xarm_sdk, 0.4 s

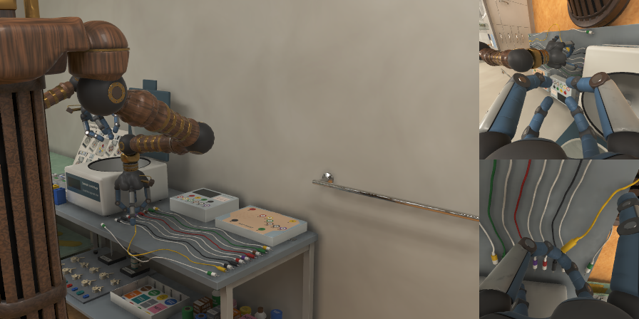R 489 247 53, 0 0 -100, -80 60 0, 0, tips 0 -8 164, 133 0 167, 0 8 165, -136 0 166. L 523 446 348, -1 -71 -71, -70 50 -50, 44, tips 0 32 179, 32 0 178, 0 -32 179, -32 0 178. Base. Camera -650 -1413 755, 71 66 -24, 68 -73 -1
right.set_servo_cartesian([489.5, 246.6, 53.4, -180.0, 0.3, -127.0])
right.set_gripper_position(0)
right.move_thumb(0.0, -7.6, 164.4)
right.move_index(133.3, 0.0, 167.4)
right.move_middle(0.2, 7.6, 164.6)
right.move_ring(-135.9, -0.1, 166.2)
left.set_servo_cartesian([522.7, 446.0, 348.3, -144.7, -30.2, -145.2])
left.set_gripper_position(193)
left.move_thumb(0.0, 32.0, 178.6)
left.move_index(31.9, 0.0, 178.5)
left.move_middle(0.0, -32.0, 178.6)
left.move_ring(-31.9, 0.0, 178.5)
base.move(0.0, 0.0, 0.0)

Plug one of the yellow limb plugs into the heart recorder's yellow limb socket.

right.set_servo_cartesian([489.6, 247.0, 137.7, -180.1, 0.0, -126.9])
right.move_thumb(0.0, 4.0, 153.9)
right.move_index(129.9, 0.0, 169.6)
right.move_middle(0.2, -9.9, 149.5)
right.move_ring(-136.3, -0.1, 165.4)
left.set_servo_cartesian([522.5, 446.1, 348.2, -144.7, -30.2, -145.1])
left.move_thumb(0.0, 31.2, 177.8)
left.move_index(32.0, 0.0, 178.5)
left.move_middle(0.0, -32.1, 178.3)
left.move_ring(-32.1, 0.0, 178.5)
base.move(0.3, 0.1, 0.0)
